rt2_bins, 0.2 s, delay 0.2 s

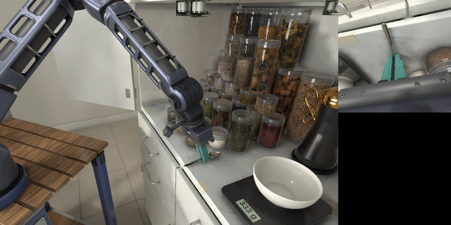R 730 239 19, 30 7 -95, -70 70 -17, 5. Camera 818 -293 453, -33 83 -46, 93 37 0

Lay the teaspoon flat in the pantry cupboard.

0 128 128 128 127 128 128 221
